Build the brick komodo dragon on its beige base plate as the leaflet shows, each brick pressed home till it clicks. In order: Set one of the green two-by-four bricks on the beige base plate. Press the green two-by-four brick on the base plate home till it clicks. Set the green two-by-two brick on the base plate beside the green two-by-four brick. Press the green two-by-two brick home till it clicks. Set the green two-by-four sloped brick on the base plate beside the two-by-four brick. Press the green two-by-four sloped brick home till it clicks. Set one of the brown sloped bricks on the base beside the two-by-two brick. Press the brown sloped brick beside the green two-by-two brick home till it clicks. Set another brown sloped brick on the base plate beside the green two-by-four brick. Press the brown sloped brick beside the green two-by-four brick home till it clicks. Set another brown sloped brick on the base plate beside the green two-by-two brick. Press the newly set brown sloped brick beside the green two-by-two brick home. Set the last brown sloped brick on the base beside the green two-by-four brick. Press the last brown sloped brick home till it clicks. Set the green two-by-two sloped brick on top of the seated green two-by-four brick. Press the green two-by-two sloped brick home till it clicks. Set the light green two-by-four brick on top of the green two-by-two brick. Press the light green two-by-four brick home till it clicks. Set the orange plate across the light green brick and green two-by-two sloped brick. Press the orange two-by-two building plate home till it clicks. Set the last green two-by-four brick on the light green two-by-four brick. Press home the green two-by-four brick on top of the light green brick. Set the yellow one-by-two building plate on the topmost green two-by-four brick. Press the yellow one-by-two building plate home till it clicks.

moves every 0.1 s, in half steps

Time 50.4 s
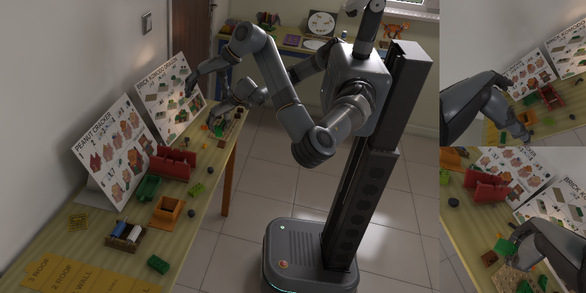C536 R513726592500600499401500488026t516528623i526570624m506569624r487542557e600690661 L500641511501600499599499489096t517513622i529394623m506393625r482393621e570642447

R509500547502534499500e518502510
R507502546502534499500
R508510544500534500500
R507520540500532500500
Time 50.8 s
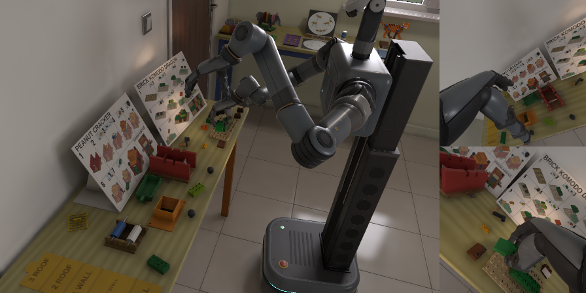C536 R515727602500600499401500514026t516528623i526570624m506569624r487542557e604691662 L500641511501600499599499489096t517513622i529394623m506393625r482393621e570642447

R505526525500522500500
R502526509502514501500
R500516500
hold
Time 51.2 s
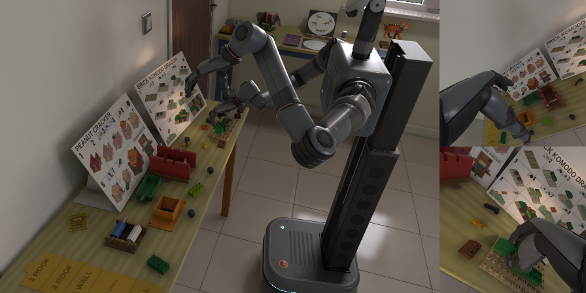C536 R515732605500600500404500526026t516528623i526570624m506569624r487542557e606694660 L500641511501600499599499489096t517513622i529394623m506393625r482393621e570642447

hold
Rt504527490i499486496r500501499
R502502501
R500510500501500498500
R501518498501502498500
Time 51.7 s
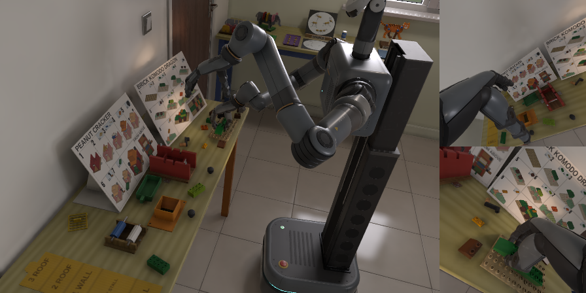C536 R516734605501600500404500526025t517528623i526570624m506569624r486543556e606694660 L500640511501600499599499489096t517513622i529394623m506393625r482393621e570642447

R501522498
R500522500
R500518500
R500514500
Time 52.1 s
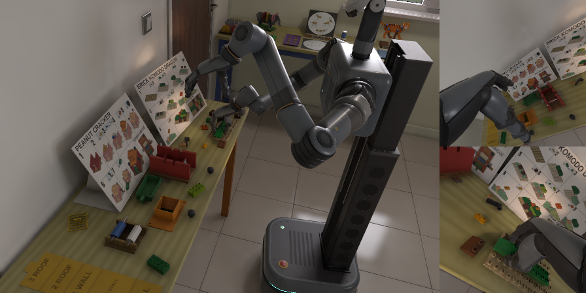C536 R516738605501600500404501527025t517528623i526570624m506569624r486543556e607695659 L500641511501600499599499489096t517513622i529394623m506393625r482393621e570642447

hold
R502504501
hold
hold
R502500501
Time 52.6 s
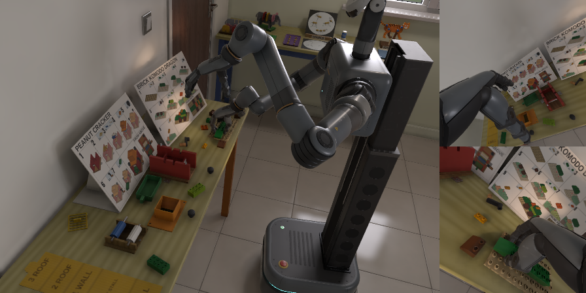C536 R516738605500600500404500527025t517527623i526570624m506569624r486543556e607695659 L500640511501600499599499489096t517513622i529394623m506393625r482393621e570642447

hold
R501500502502500501500
R501500504
R501500504
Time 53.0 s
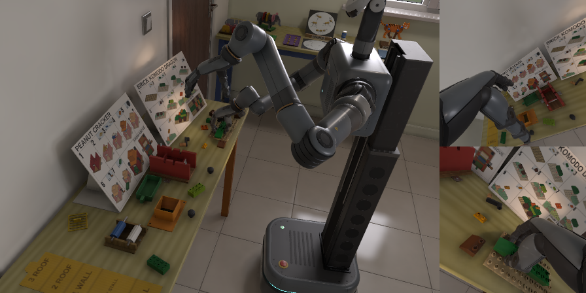C536 R516738605500600501404500527025t517527623i526570624m506569624r486543556e607695659 L500641511501600499599499489096t517513622i529394623m506393625r482393621e570642447

R499502502
R501502498500498500500
R503500497
R502500499500502500500
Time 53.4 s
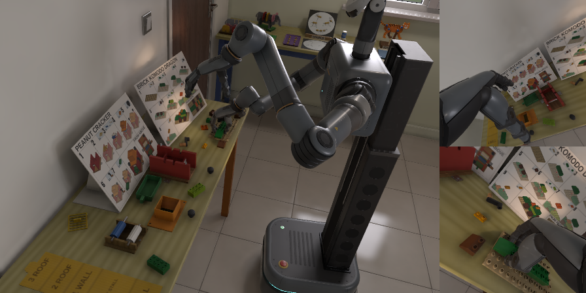C536 R516738605500600501403500526025t517527623i526570624m506569624r486543556e608695659 L500640511501600499599499489096t517513622i529394623m506393625r482393621e570642447

R501500504500504500500
R498500506500500500500
R497500503500496500500
R496502499500500500500
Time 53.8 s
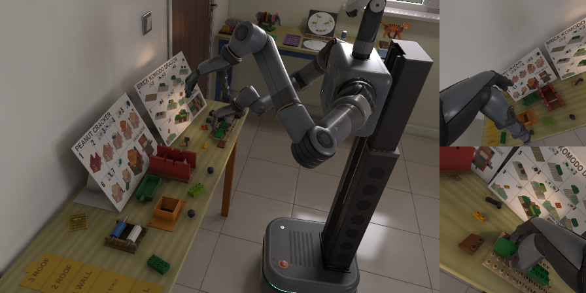C536 R516738606500600501403500526025t517527623i526570624m506569624r486543556e608695660 L500640511501600499599499489096t517513622i529394623m506393625r482393621e570642447

R497502497500504500500
R499502496
R503502497500498500500
hold
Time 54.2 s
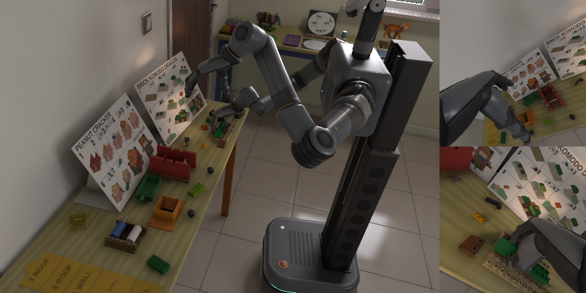C536 R516738605500600501404500527025t517527623i526570624m506569624r486543556e608695659 L500641511501600499599499489096t517513622i529394623m506393625r482393621e570642447

R501502502
R499506502
R499510502
R501514502e499498502
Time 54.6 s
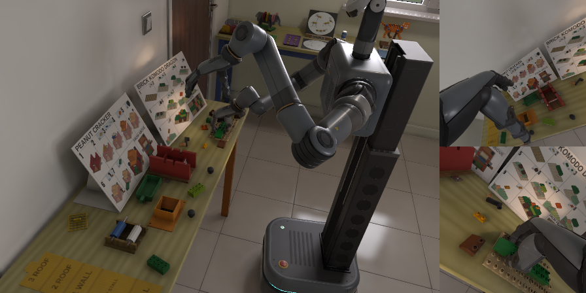C536 R516739605499600501404499527025t517527623i526569624m506569624r486543556e608695659 L501640511501600499599499489096t517513622i529394623m506393625r482393621e570642447

R501518502e499498502
R499522502
R500524500
R502524501
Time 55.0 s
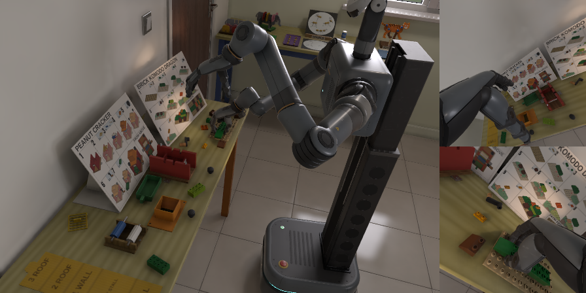C536 R516739605499600501404499527025t516527623i526569624m506569624r486543556e607695659 L501640510500600499599499489096t517513622i529394623m506393625r482393621e570642447

R502522501
R501518502
R501512502
R501508502
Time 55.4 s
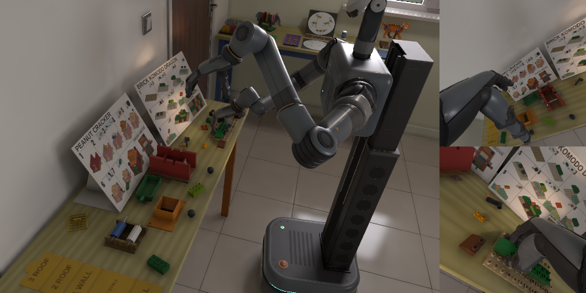C536 R516739605499600501404499527025t517527623i526569624m506569624r486543556e608695659 L501640510501600499599499489096t517513622i529394623m506393625r482393621e570642447

R502504501
hold
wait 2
R500502500
R500500500t502521494i499490498m500490497
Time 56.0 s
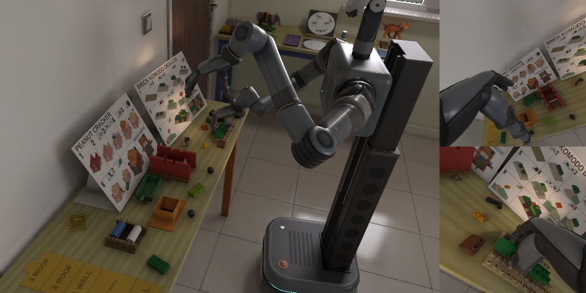C536 R516739605500600501404500527026t517527623i526569624m506569624r486543556e607695659 L500640511501600499599499489096t517513622i529394623m506393625r482393621e570642447

Rt501507498i500497499m500496499
Rt500499500i500501500m500501500
Rt500499500i500501500
Rt500499500i500502500m500502500
Rt500498500i500502500m500502500
Rt500497500i500503500m500503500
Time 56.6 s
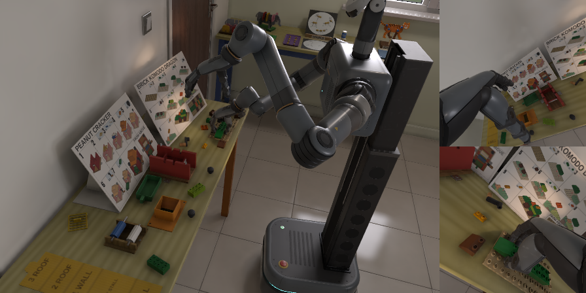C536 R516739605500600501404500527032t517524623i526573624m506572624r486543556e607695659 L500640511501600499599499489096t517513622i529394623m506393625r482393621e570642447

Ri500502500
R500496500t500497500m500501500r500498504
R499484498t500497500i500499500r500497506
R497470495t500502500m500497500r500498509
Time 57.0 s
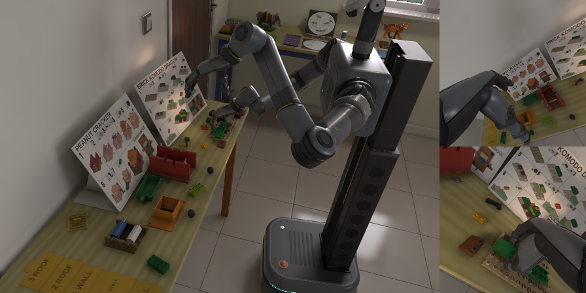C536 R516737605500600501404500527037t517521623i526574624m506574624r487540561e607695659 L500640511501600499599499489096t517513622i529394623m506393625r482393621e570642447

R495468490498502499500t500509500i499493500m500492500
R493474488t500511500i499490500m500489500r500500504
R495484490498502499500t500503500i499491500m500495500
R497492495t500502500i500496500m500496500
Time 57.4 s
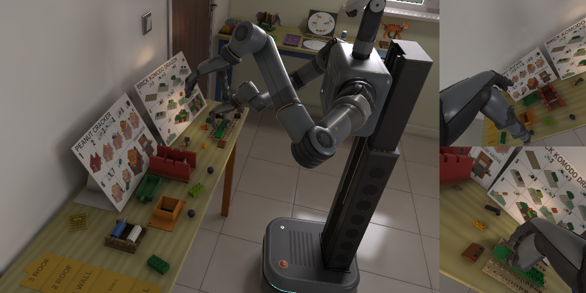C536 R514732603500600499404500528019t517529623i525564624m506564625r487540567e605695658 L500641511501600499599499489096t517513622i529394623m506393625r482393621e570642447

R499496498t500499500i500501500m500499500
Rt501506499i500499500m500496499r500500499
Rt500501500m500499500r500500501
Rt500502500i500499500m500499500r500501500
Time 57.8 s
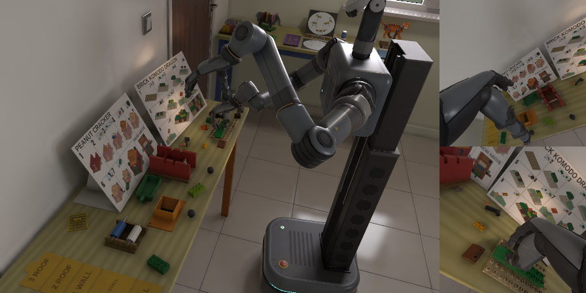C536 R514732603500600499404500528014t517531623i525563624m506562624r487540567e604695658 L500640511501600499599499489096t517513622i529394623m506393625r482393621e570642447

Rt501509498i500496499m500495499r500500498
Rt500503500i500497500m500496500r500500499
Rt500502501i500497501m500496501r500500501
Ri500498501m500496501
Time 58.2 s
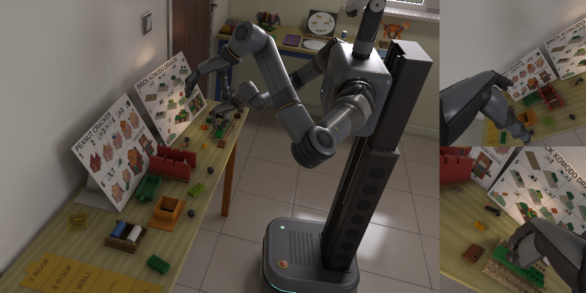C536 R514732603500600499404500528007t517535623i525560625m506557625r487540566e604695658 L500641511501600499599499489096t517513622i529394623m506393625r482393621e570642447

Rt500502501i500496500m500495500r500500501
Rt500504500i499494500m500495500
Rt500505500i499495500
R500502500t500505500i500495500
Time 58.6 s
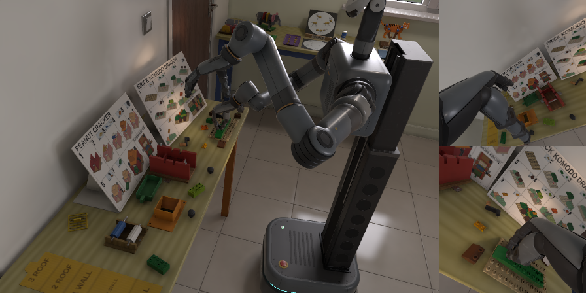C536 R514732603500600499404500528000t517539624i524554625m506552625r487540567e604695658 L500641511501600499599499489096t517513622i529394623m506393625r482393621e570642447

R500508500t501510497i500495498m500495497r500500499
R502516501t502519492i499490496m500491495r500500497
R502524501t502520492i499489496m500491495
R500528500t501511496i499493498m500495498r500500497
